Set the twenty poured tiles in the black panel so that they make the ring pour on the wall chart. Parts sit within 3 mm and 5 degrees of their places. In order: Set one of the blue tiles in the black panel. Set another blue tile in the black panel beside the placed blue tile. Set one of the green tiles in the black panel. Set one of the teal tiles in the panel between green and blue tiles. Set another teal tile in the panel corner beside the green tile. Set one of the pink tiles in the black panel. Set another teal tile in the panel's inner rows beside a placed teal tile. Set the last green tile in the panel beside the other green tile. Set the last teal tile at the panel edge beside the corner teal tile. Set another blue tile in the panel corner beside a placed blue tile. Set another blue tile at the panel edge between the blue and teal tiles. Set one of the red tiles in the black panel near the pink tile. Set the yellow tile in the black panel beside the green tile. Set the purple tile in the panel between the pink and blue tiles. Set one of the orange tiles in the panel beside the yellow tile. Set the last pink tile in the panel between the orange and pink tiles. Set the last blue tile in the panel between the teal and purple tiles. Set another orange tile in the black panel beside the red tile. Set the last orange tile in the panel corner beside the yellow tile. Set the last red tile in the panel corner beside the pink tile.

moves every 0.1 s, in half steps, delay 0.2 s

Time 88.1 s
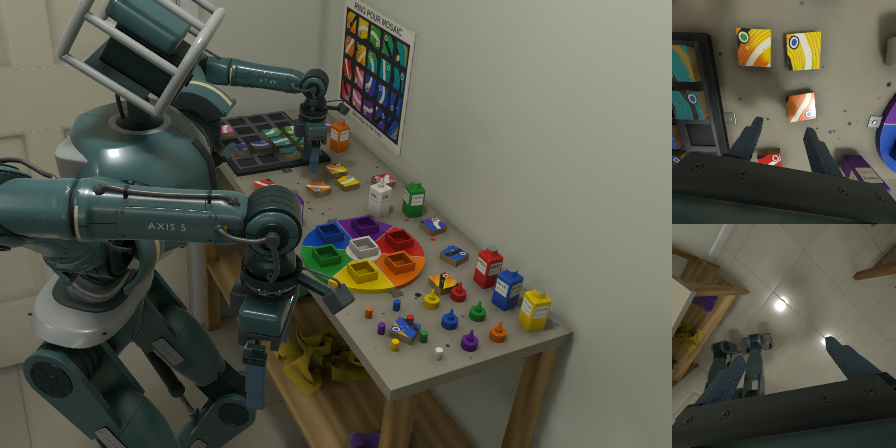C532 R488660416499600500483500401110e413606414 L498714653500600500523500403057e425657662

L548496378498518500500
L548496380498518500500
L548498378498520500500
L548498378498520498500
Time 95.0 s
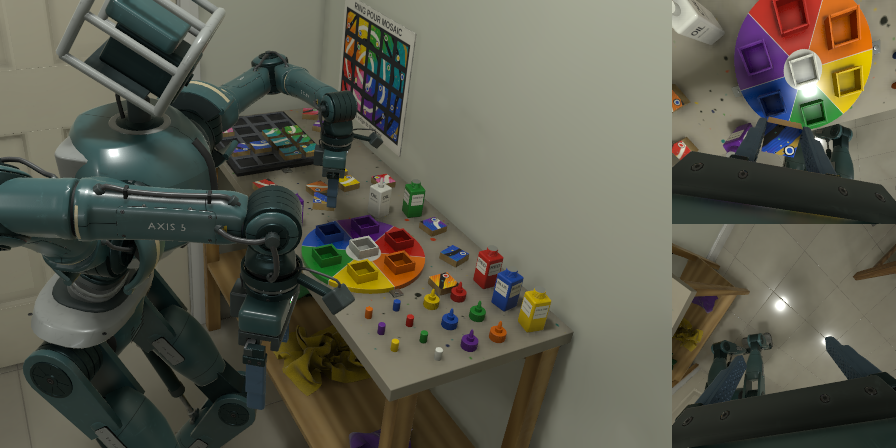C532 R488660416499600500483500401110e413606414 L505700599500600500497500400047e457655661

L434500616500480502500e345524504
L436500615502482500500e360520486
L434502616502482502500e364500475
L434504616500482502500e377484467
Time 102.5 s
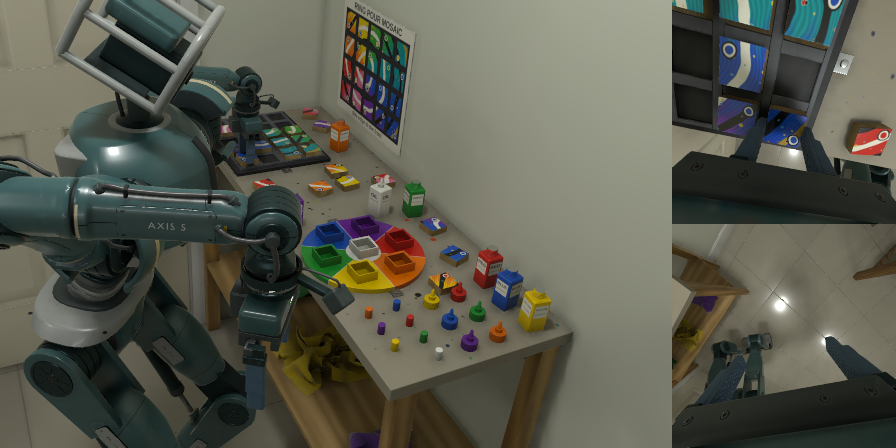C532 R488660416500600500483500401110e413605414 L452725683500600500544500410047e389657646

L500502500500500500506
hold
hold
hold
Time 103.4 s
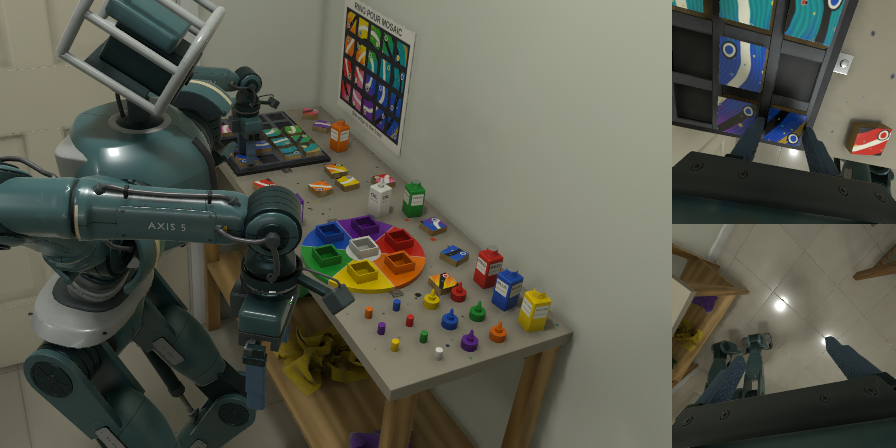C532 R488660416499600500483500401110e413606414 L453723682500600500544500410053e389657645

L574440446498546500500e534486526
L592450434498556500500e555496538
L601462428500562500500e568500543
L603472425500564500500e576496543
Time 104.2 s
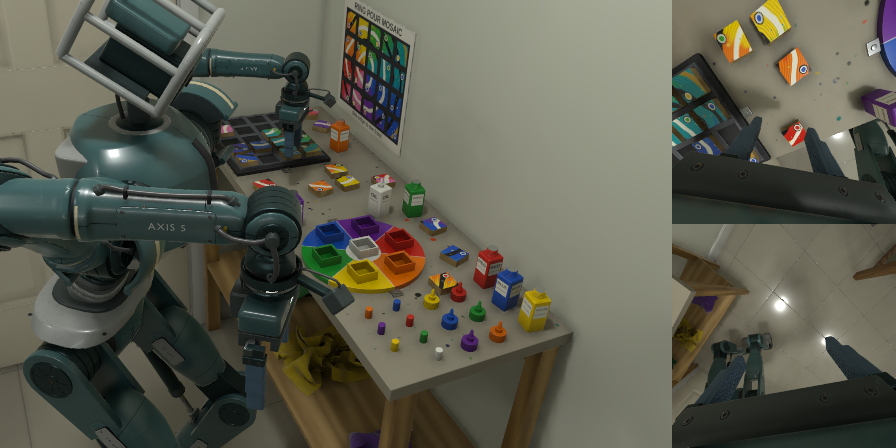C532 R488660416500600500483500401110e413605414 L489704656499600500466500406060e415653660

L603490423498564500500
L605490425498564500500
L605494425500564500500
L603496425500564498500
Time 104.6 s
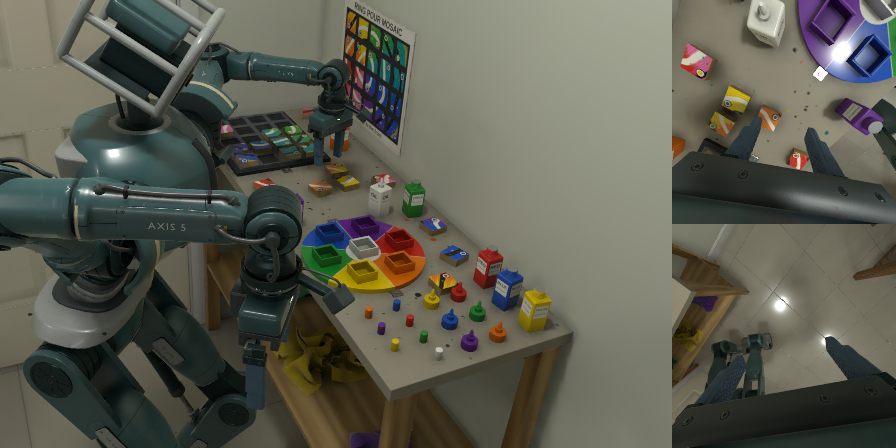C532 R488660416500600500483500401110e413606414 L512702640499600500426499433060e441655663

L603498423500566498500
L603500423500566500500
L604500423500564500500
L603502425500564498500e609502443
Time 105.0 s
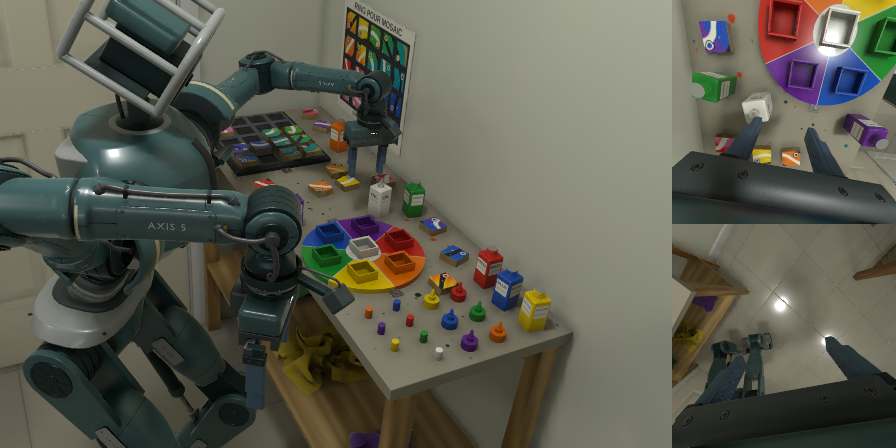C532 R488660416500600500483500401110e413606414 L534701623499600500403499476060e468657657

L603504425500566498500e601498434
L603506425500566498500e598498422
L605510425500566498500
L603514425500564498500
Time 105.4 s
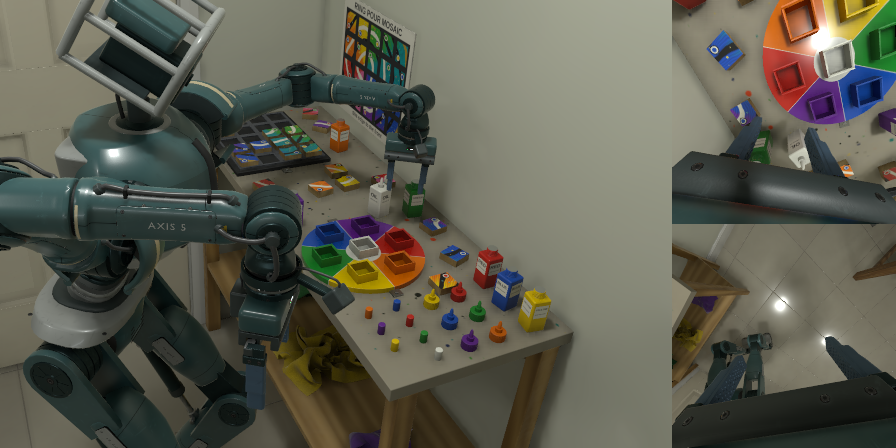C532 R488660416500600500483500401110e413606414 L556701607499600500403499524060e491658643

L601522428500564498500
L594534433502560498500
L564558456502540498500
L529576482502518498500
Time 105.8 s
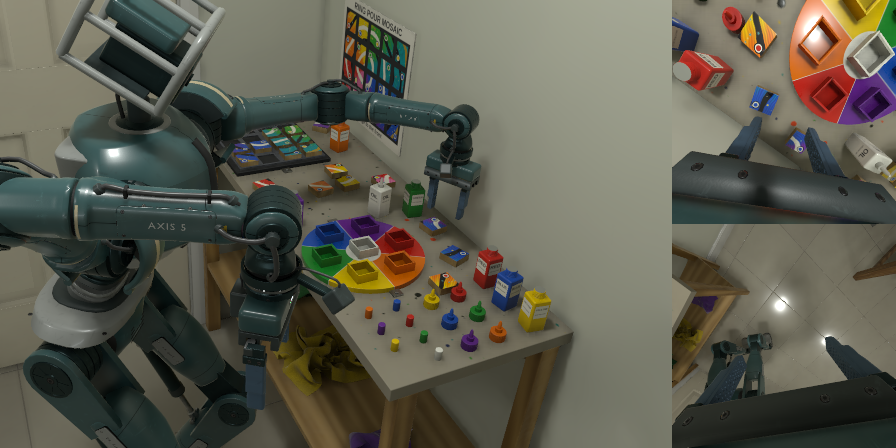C532 R488660416500600500483500401110e413606414 L577706591499600500425500566060e508658619

L508566500
L503542504
L500518502
hold
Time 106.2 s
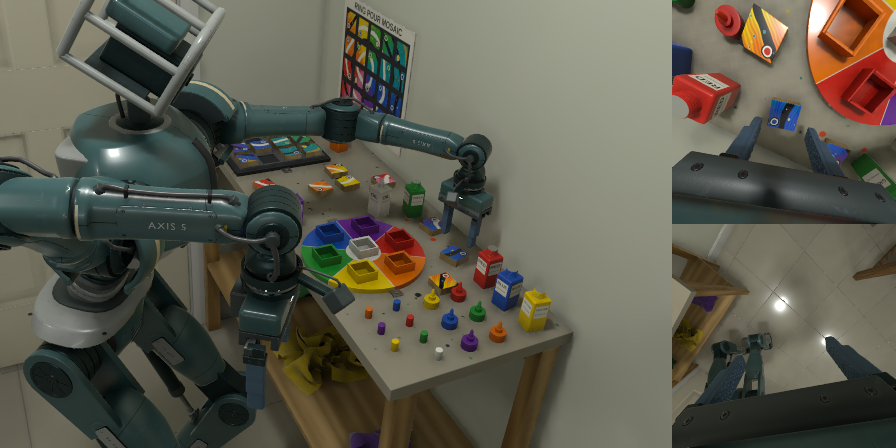C532 R488660416500600500483500401110e413606414 L581719589500600500430500572060e510663614

hold
hold
L500500500
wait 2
L502518500
L502534500
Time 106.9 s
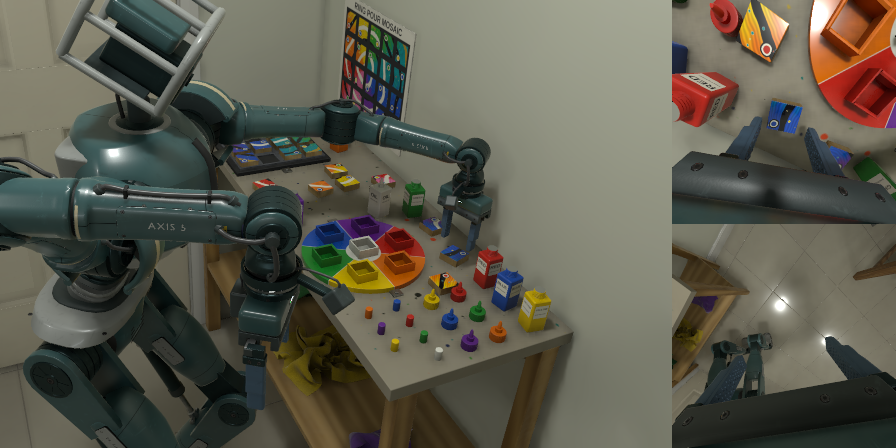C532 R488660416499600500483500401110e413606414 L581720589501600500430500571060e510664614

L500538500500500502500
L500532500
L500522500
L500510502500500500480
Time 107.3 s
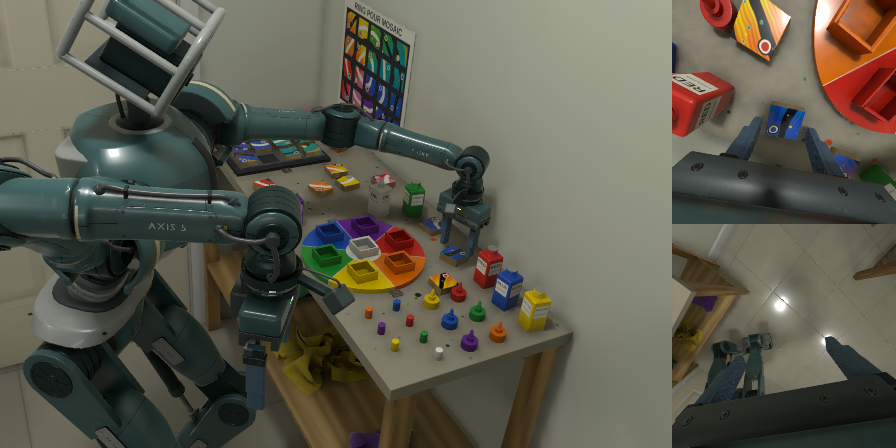C532 R488660416499600500483500401110e413606414 L581726589500600500430500571060e510667612

L500504500
hold
hold
hold
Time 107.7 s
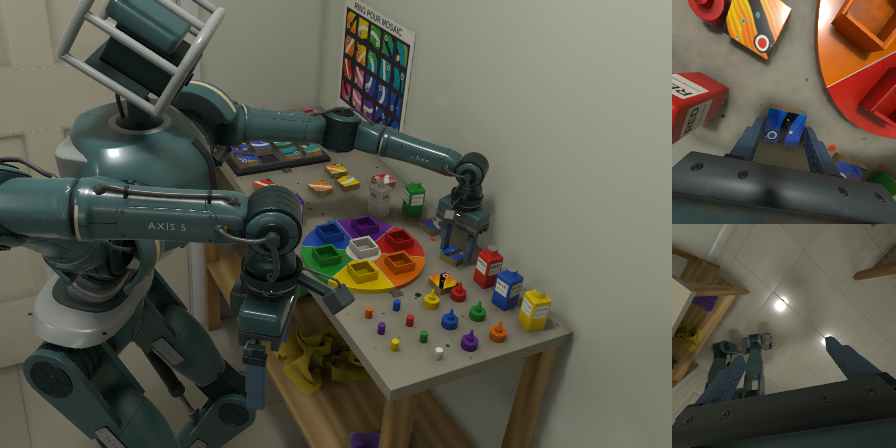C532 R488660416500600500483500401110e413606414 L581728589500600500430500571048e510668612

hold
L500500500500500500492
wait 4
L500484500
L498464502500498500500
L490434510500492500500
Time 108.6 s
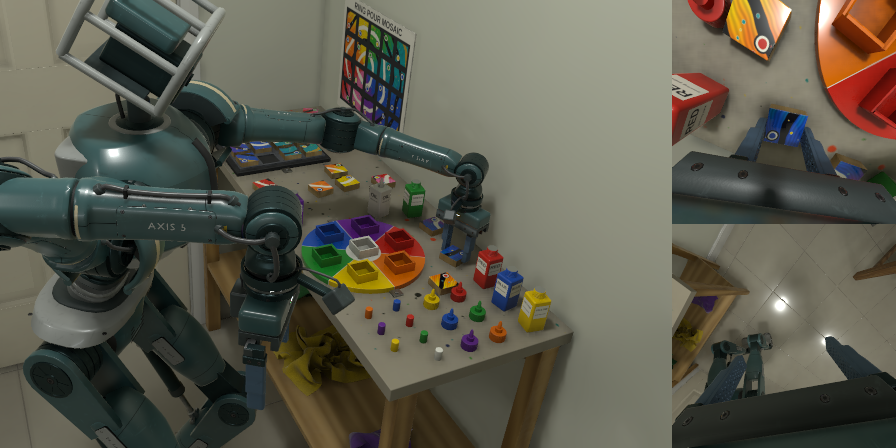C532 R488660416499600500483500401110e413606414 L581727589500600500430499571047e510667612

L476414521500482500500
L455408540498466500500
L435418559498454500500
L421434570500444500500
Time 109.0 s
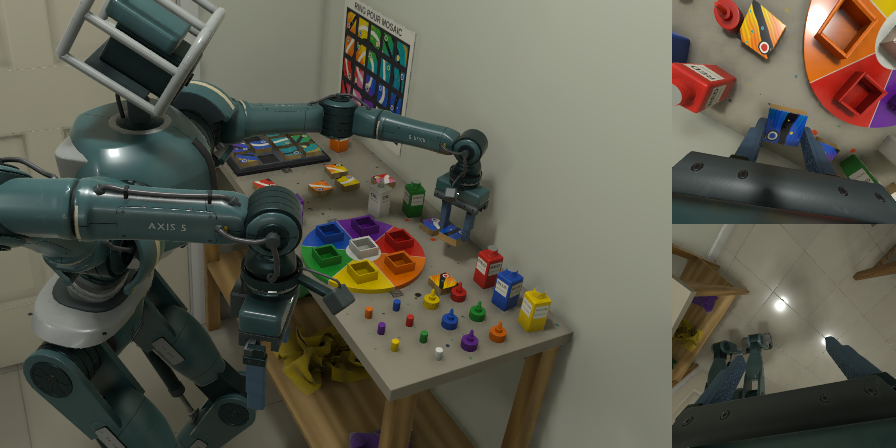C532 R488660416499600500483500401110e413606414 L576711593500600500421500561047e507660622

L414444575500438500500
L410456578498436502500
L409464580498436502500
L409470580500434502500
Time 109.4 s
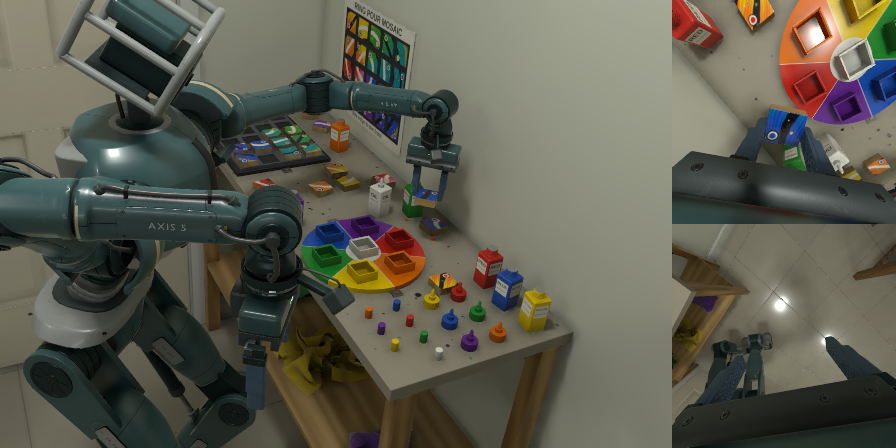C532 R488660416499600500483500401110e413606414 L558698609501600500402501522047e492657642

L407474583500434502500
L407478583500434500500
L405482583500434500500
L405486583498434502500
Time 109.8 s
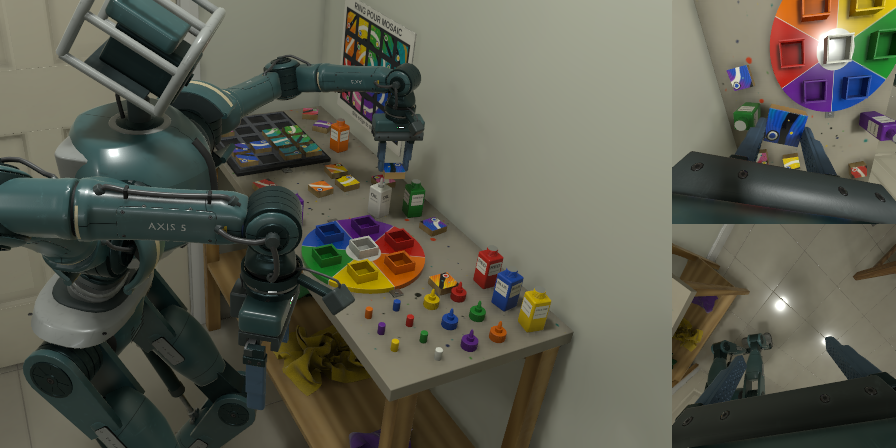C532 R488660416499600500483500401110e413606414 L538693627501600500403501474047e471656656

L407488583498434502500
L407490583500432500500
L407492583502434500500e395504514
L407496583500434502500e397508505
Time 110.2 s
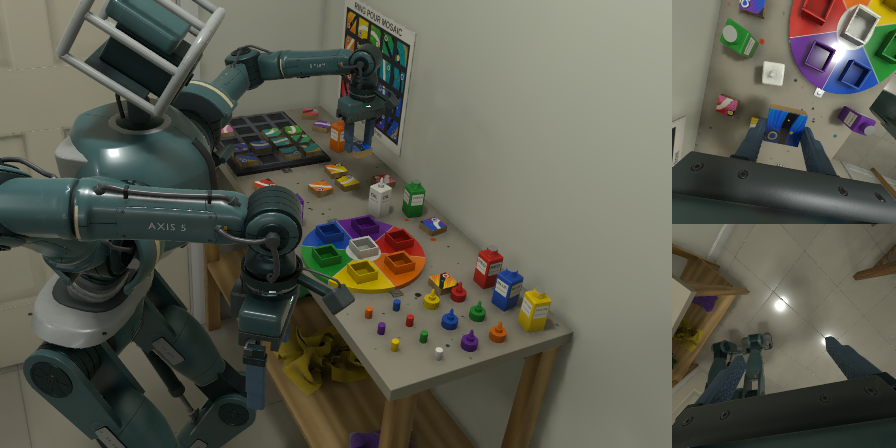C532 R488660416499600500483500401110e413606414 L518690644501600500428500431047e448654663

L407500583500434502500e401502496
L407502583500434500500e397474487
L405502583500434500500e400464480
L405504585502434502500e409460474
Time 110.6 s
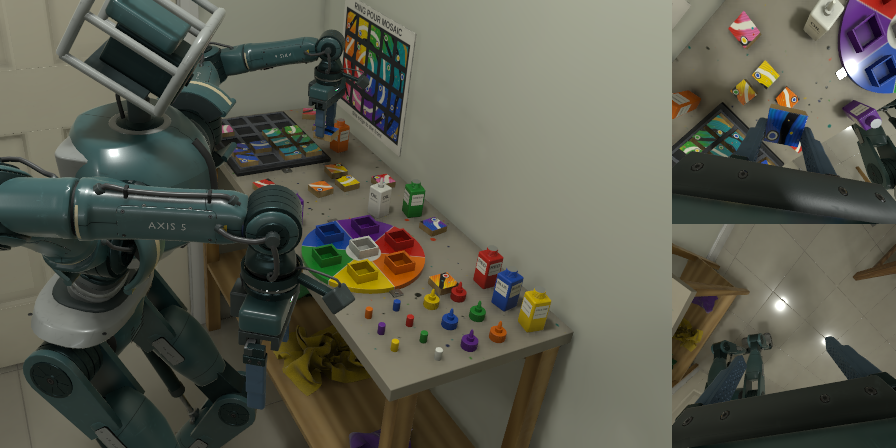C532 R488660416500600500483500401110e413606414 L498690662500600499470500405047e425653662

L407510585502436500500e421470472
L407516583502436500500
L410528578500438500500
L429556562500452500500
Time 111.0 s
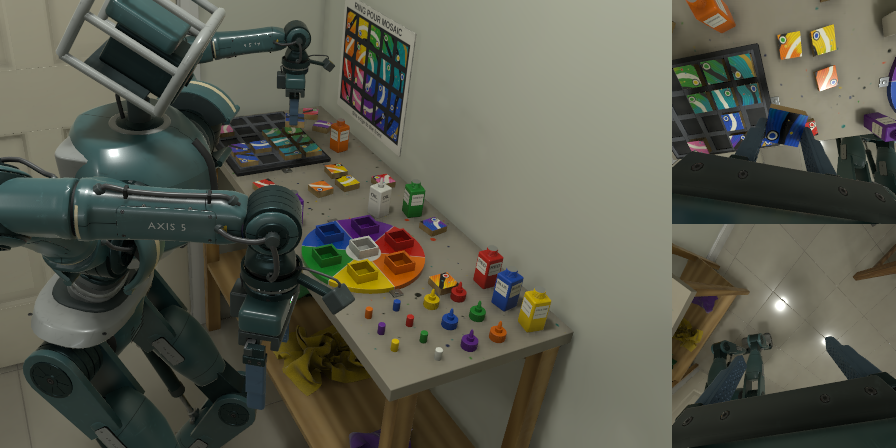C532 R488660416500600500483500401110e413606414 L478693680500600500519500402047e407647656

L451584541502468502500e478518490
L476596521502484502500e491524498
L493592506e500520502
L500568500e500516502
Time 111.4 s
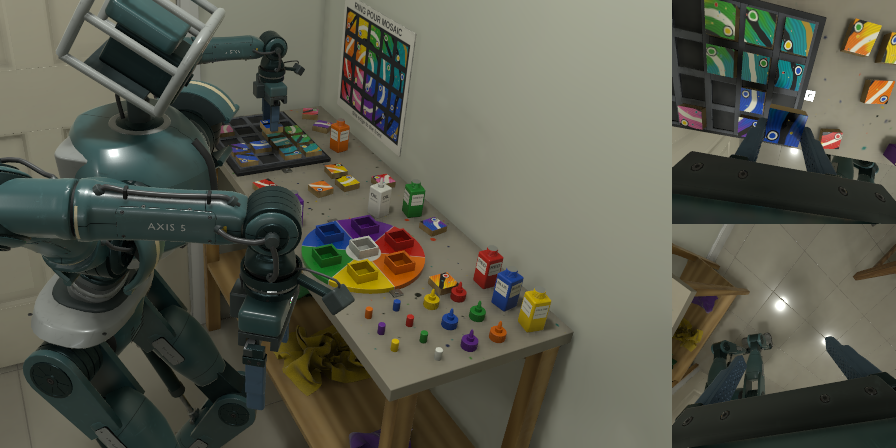C532 R488660416499600500483500401110e413606414 L466709690500600500544500410047e401650654

L500540500
L500518500
hold
hold
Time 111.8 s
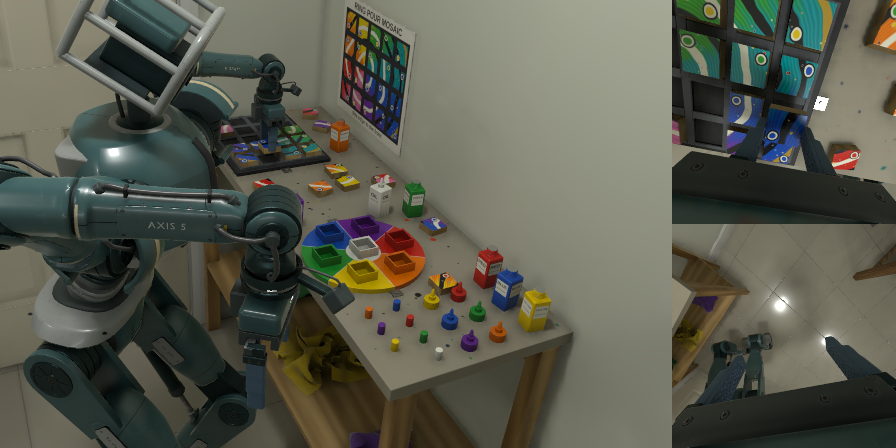C532 R488660416500600500483500401110e413605414 L466719690500600500544500410047e402652654

hold
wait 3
L500512498
L498526498
L498530500
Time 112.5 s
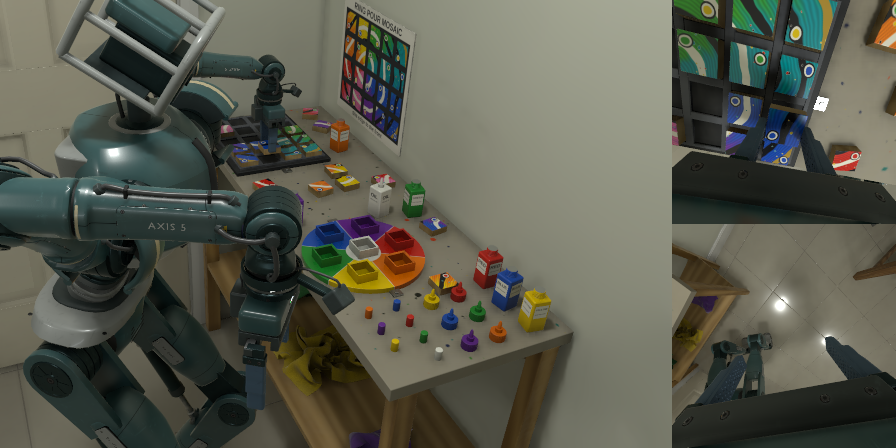C532 R488660416500600500483500401110e413605414 L466720690500600500544500410047e402652654

L500524500
L500518500
L500514500
L500508500
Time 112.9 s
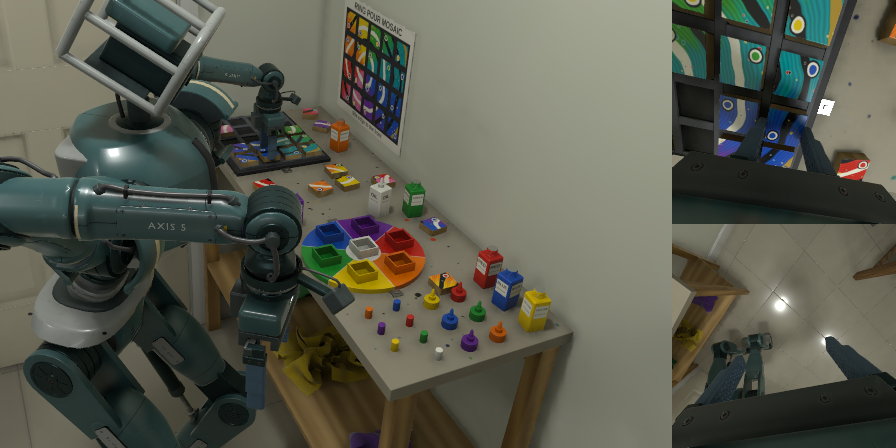C532 R488660416499600500483500401110e413605414 L466725690500600500544500410047e402653655

L500504500500498500510
L500502500500498500506
hold
hold
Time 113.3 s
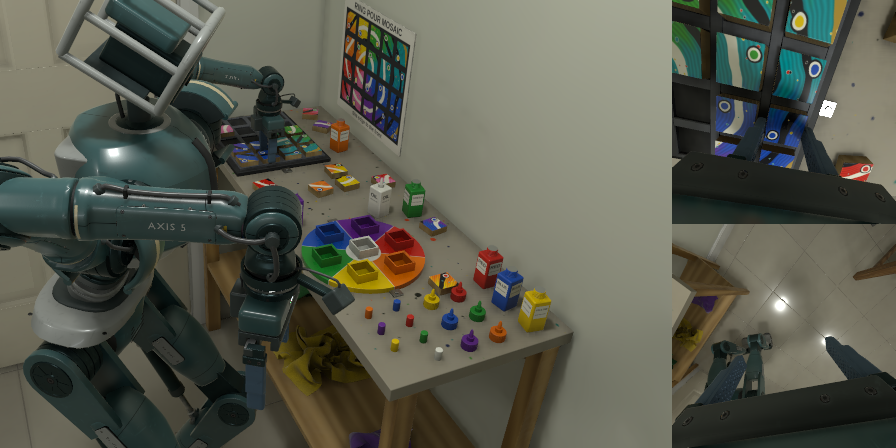C532 R488660416500600500483500401110e413605414 L466726690500600500545500411054e403653655

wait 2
L500484500
L500468492500500500507e493496495
L502460461500496500500e479492488
L502460424500492500500e470490482
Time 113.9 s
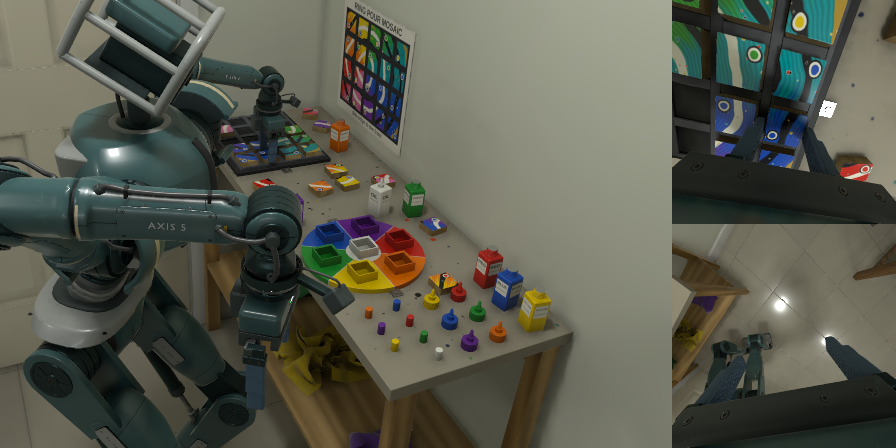C532 R488660416499600500483500401110e413606414 L466724689500600500545500411053e402653654

L504470393500488498500e467484478
L504488381498484498500e469492480
L503500387498486500500e479496486
L503510405498488500500e492498493
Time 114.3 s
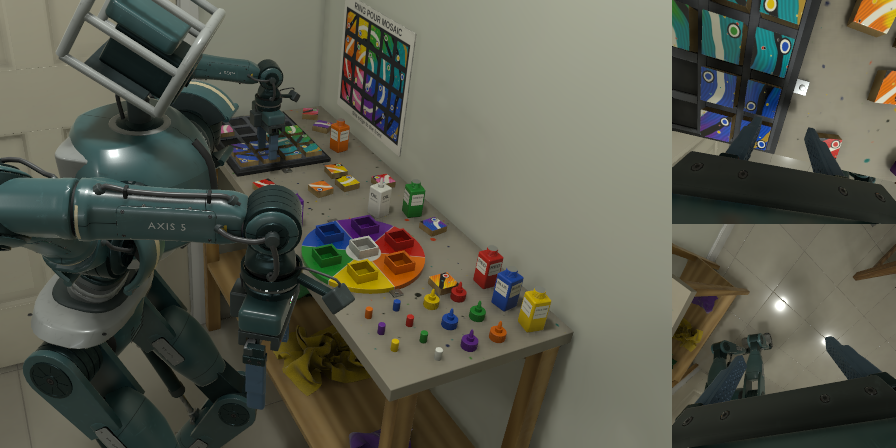C532 R488660416499600500483500401110e413606414 L467717672500600500551500414060e395650650

L501516434498492500500e495500497
L500516463
L501510484
L501504496500500500500
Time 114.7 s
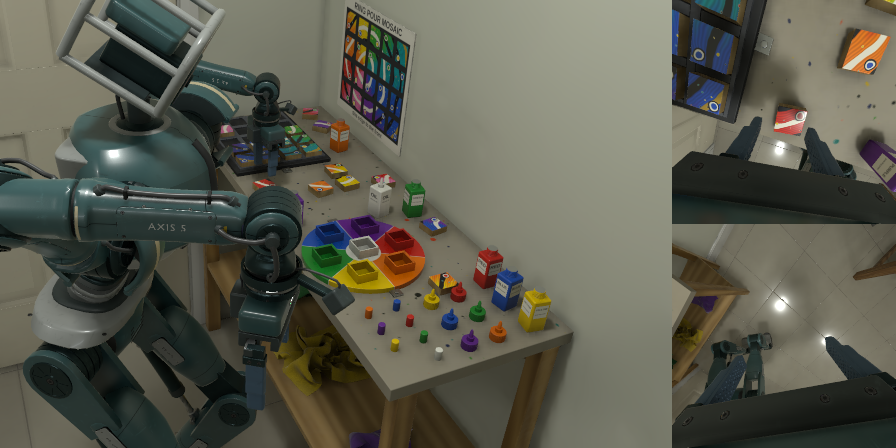C532 R488660416499600500483500401110e413606414 L467719654500600500557500418060e394650649

hold
hold
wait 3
L500520500500498500500
L500538500
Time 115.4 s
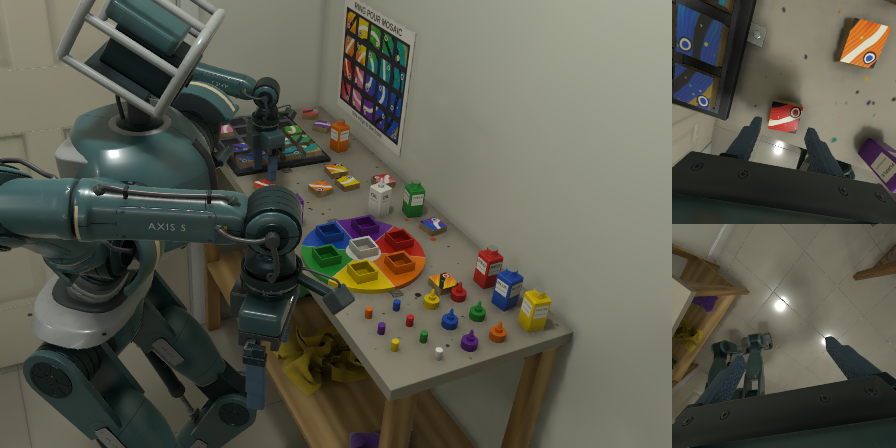C532 R488660416500600500483500401110e413606415 L467720653500600500557500418060e394650649

L500542500
L500532500
L500520500
L500510500500500500480
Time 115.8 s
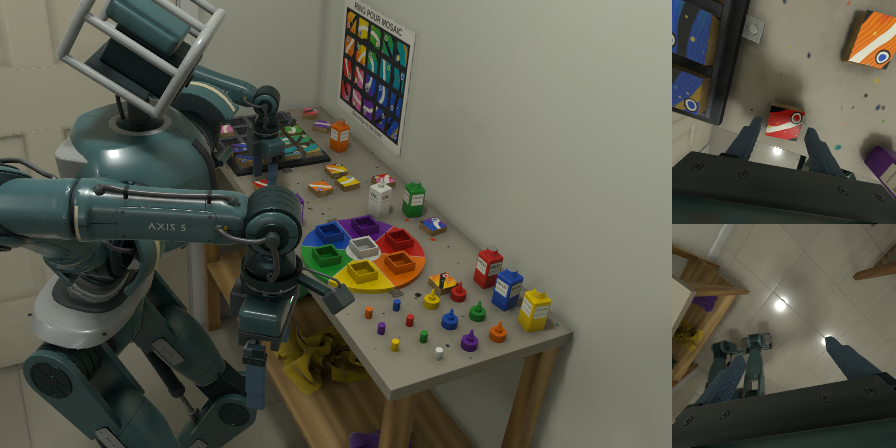C532 R488660416499600500483500401110e413606415 L467727653500600500558500418060e396651650

hold
hold
L500500500
hold
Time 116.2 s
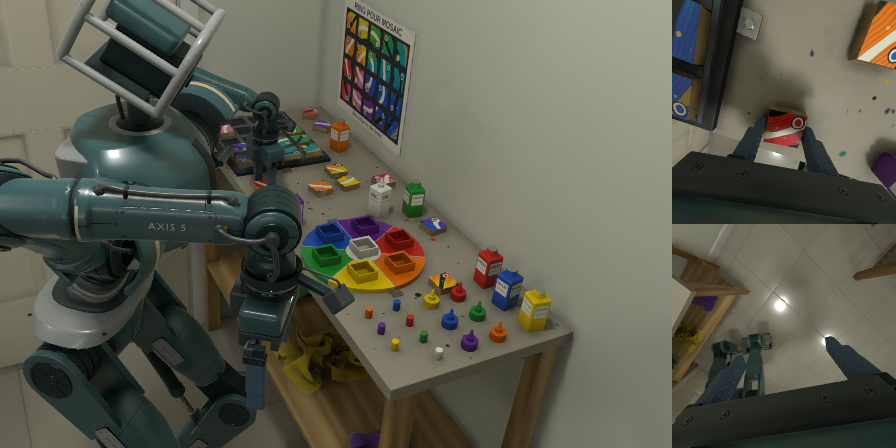C532 R488660416500600500483500401110e413606415 L467729653500600500558500419048e396651651

L500500500500500500492
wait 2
L500486500e495506497
L498470502500502500500
L496454519500520500500
L490446539500542500500
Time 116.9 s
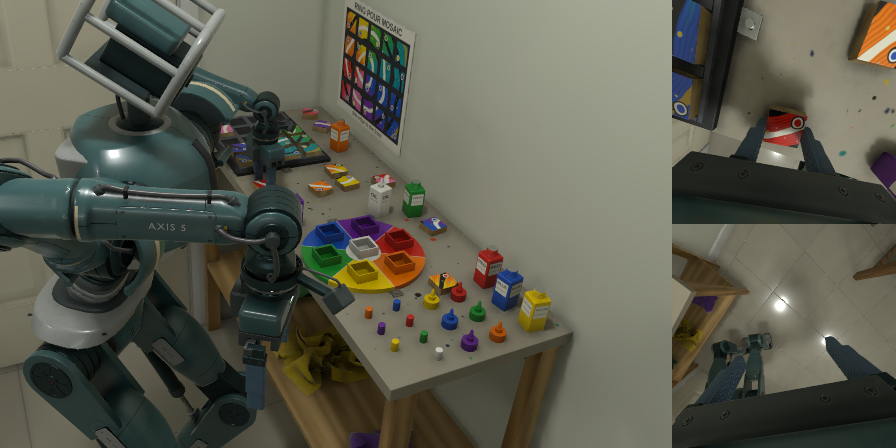C532 R488660416500600500483500401110e413606414 L467727653500600500558500418047e395651650

L484454559500562500500e483492487
L479468574500578500500e490502492
L478480582500584502500e498502498
L478488582500586502500e505502503
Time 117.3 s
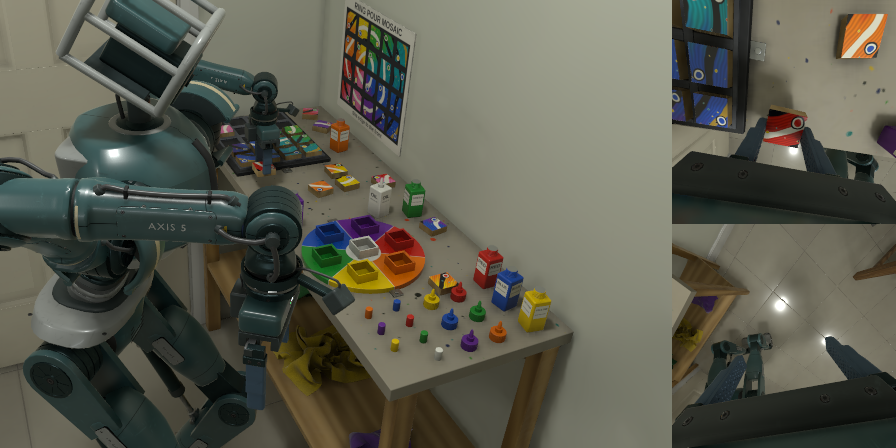C532 R488660416499600500483500401110e413606414 L464717663500600500526500403047e392649648

L478492580500588502500e503504504
L478496580500588500500e505506505
L478502580500588500500e512508510
L478506578500586502500e517510513
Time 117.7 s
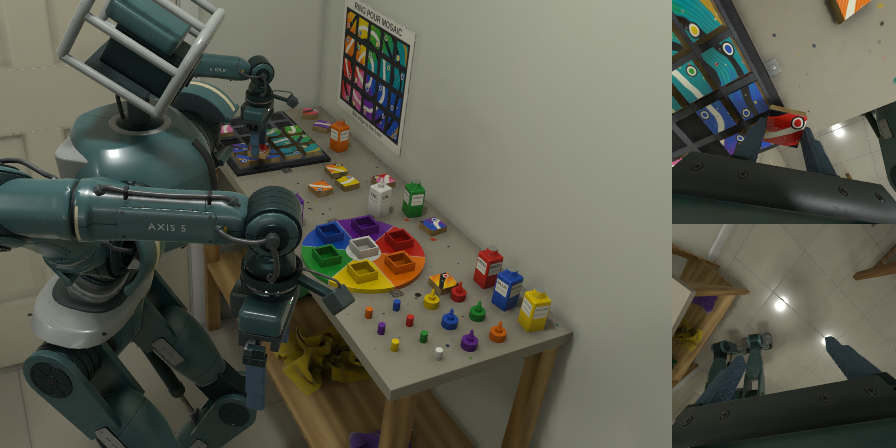C532 R488660416500600500483500401110e413606414 L460715680500600499463500407047e393650649

L480510570502576502500e519510514
L484514559502564502500e514508509
L488516539500544502500
L492514522500526500500
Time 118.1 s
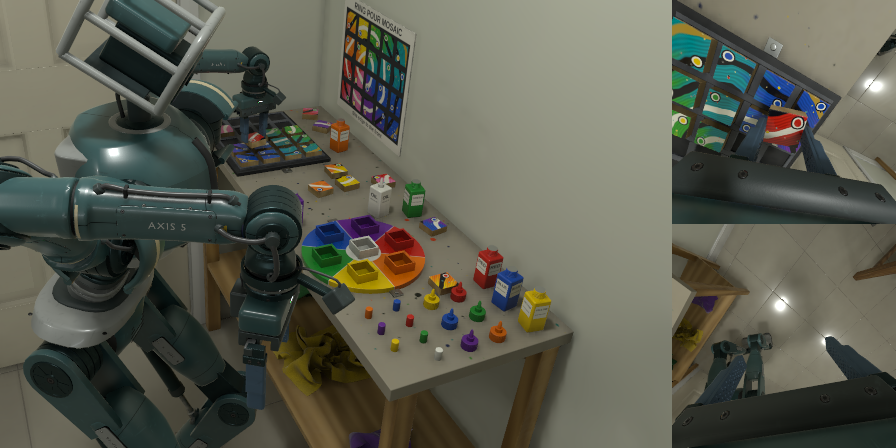C532 R488660416500600500483500401110e413605414 L455716696500600500418500443047e397652651

L498508509500512500500
hold
hold
L500500500
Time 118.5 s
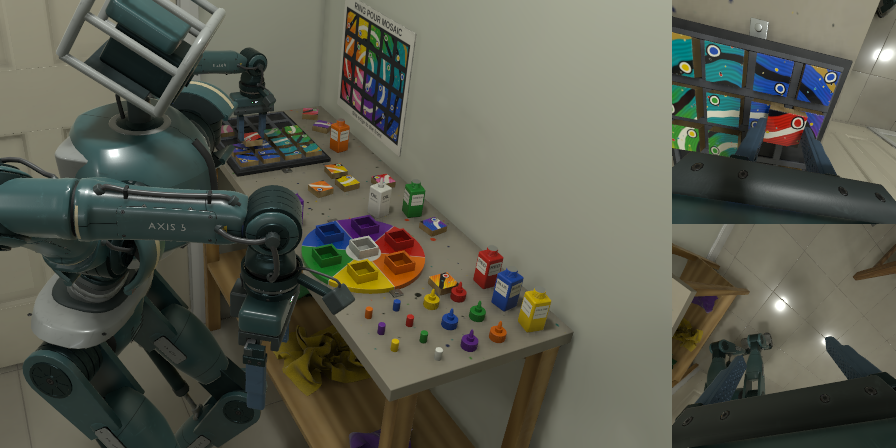C532 R488660416500600500483500401110e413606414 L454719700500600500409500458047e398653652

hold
B499503500
B496508501
B494515501
B491521501
